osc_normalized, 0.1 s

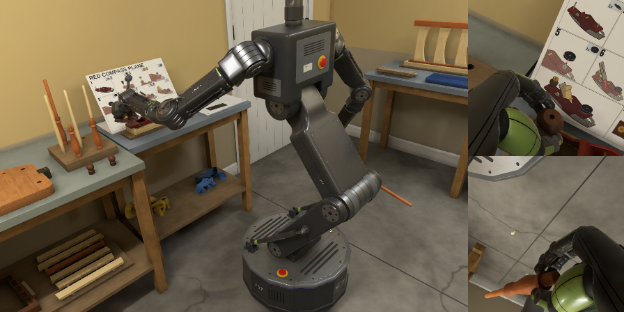R -104 -342 523, -99 13 -10, 10 -3 -99, 16, tips 14 26 124, 23 57 125, 5 57 125, -10 43 56, -22 41 51. L 683 367 879, 43 -64 -63, -79 -61 7, 31, tips 15 -24 124, 24 -69 125, 6 -69 125, -10 -43 56, -22 -42 51. Base. Camera -789 1046 1443, 66 -58 -48, -69 -72 -7

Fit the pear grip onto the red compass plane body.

[0.000, 0.000, 0.000, 0.000, 0.000, 0.000, 0.97, 0.000, 0.000, 0.000, 0.000, 0.000, 0.000, 0.000, 0.000, 0.000, 0.000, 0.000, 0.000, 0.000, 0.000, 0.000, 0.001, 0.000, -0.013, 0.000, 0.000, 0.000, 0.67, 0.000, 0.000, 0.000, 0.000, 0.000, 0.000, 0.000, 0.000, 0.000, 0.000, 0.000, 0.000, 0.000, 0.000, 0.000, 0.000, 0.000, 0.000]
